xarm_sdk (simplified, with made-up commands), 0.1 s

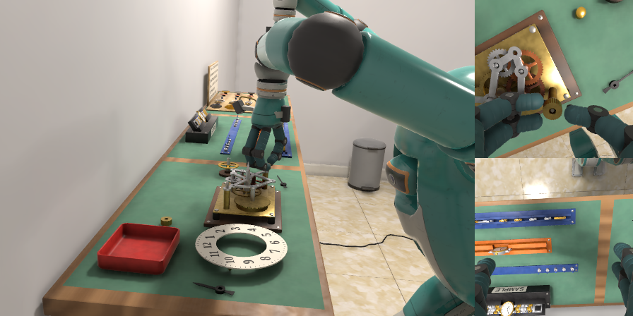R 416 -338 213, 0 0 -100, 0 100 0, 126, tips 0 -75 146, 12 74 147, -12 74 147. L 438 35 71, -1 -1 -100, -49 -87 1, 20, tips 0 19 129, 12 -18 131, -12 -18 131. Base. Camera 446 903 355, 6 -95 -30, -100 -8 5
right.set_servo_cartesian([416.1, -337.8, 212.5, 179.9, 0.0, 180.0])
right.set_gripper_position(850)
right.move_thumb(0.0, -74.9, 145.6)
right.move_index(11.5, 73.6, 146.7)
right.move_middle(-11.5, 73.6, 146.7)
left.set_servo_cartesian([437.9, 34.6, 70.9, 179.5, 0.1, -29.4])
left.set_gripper_position(136)
left.move_thumb(0.0, 18.9, 129.4)
left.move_index(11.5, -18.2, 130.9)
left.move_middle(-11.5, -18.5, 131.2)
base.move(0.0, 0.0, 0.0)

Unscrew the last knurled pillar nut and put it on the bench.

right.set_servo_cartesian([416.2, -337.8, 212.4, 179.9, 0.0, 180.0])
left.set_servo_cartesian([438.0, 34.5, 70.9, 179.6, -0.1, -30.1])
left.set_gripper_position(134)
left.move_thumb(0.0, 18.8, 128.7)
left.move_index(11.5, -17.9, 130.8)
left.move_middle(-11.5, -18.0, 131.1)
base.move(-0.1, -0.1, 0.0)
